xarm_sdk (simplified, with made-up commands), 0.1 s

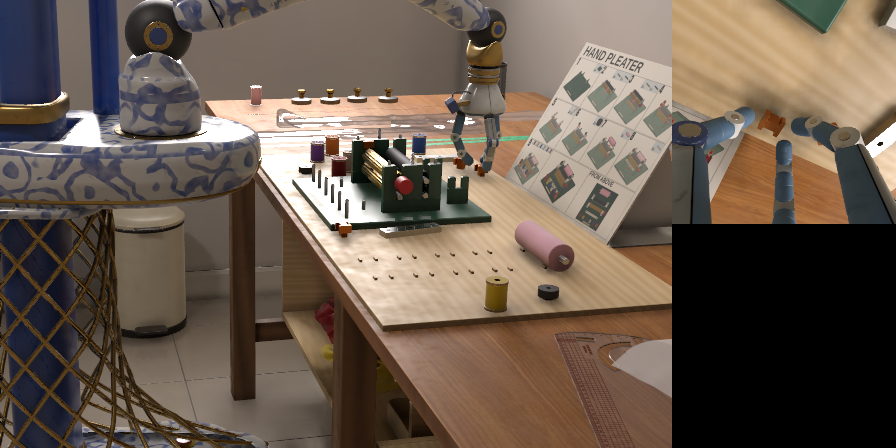R 643 191 840, 0 0 -100, -23 97 0, 34, tips 0 -42 147, 15 9 147, -15 8 146. Base. Camera 325 -1908 1338, 2 96 -29, 100 -2 2
arm.set_servo_cartesian([642.8, 190.9, 839.6, 179.9, -0.1, -166.7])
arm.set_gripper_position(206)
arm.move_thumb(0.0, -41.7, 146.6)
arm.move_index(14.8, 8.6, 146.9)
arm.move_middle(-14.5, 8.4, 146.3)
base.move(0.0, 0.0, 0.0)

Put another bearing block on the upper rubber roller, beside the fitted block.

arm.set_servo_cartesian([643.2, 191.0, 832.8, 179.9, 0.0, -166.7])
arm.set_gripper_position(208)
arm.move_thumb(0.0, -41.4, 147.3)
arm.move_index(14.2, 8.7, 146.9)
arm.move_middle(-14.6, 8.5, 146.2)
